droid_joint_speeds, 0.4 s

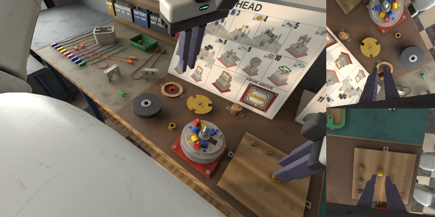R joints 121 30 -114 115 -68 73 -9, 379 -102 911, 0 0 -100, -100 7 0, 24. L joints 116 45 -92 107 103 -100 -55, 443 209 1019, 15 8 -99, -88 46 -9, 14. Torso joints 289. Base. Camera 130 47 1253, 50 39 -77, 61 -79 0

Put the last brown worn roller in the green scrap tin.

[0.00, 0.01, 0.00, 0.00, 0.00, 0.00, 0.00, 0.81, -0.09, 0.36, -0.16, -0.30, -0.50, 0.17, -0.83, 0.91, 0.000, 0.000, 0.000, 0.000]
